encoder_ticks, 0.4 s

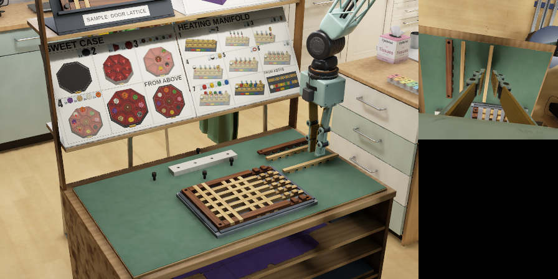R joints -17 33 116 1 31 -74, 674 196 76, 0 0 -100, -100 0 0, 22. Torso joints 87. Base. Camera -620 1306 950, 78 -43 -45, -49 -87 0
1857,2425,3366,2054,2402,1211,22,87,0,0,2048

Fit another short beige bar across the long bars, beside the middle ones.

1857,2439,3371,2052,2384,1214,22,87,0,0,2048
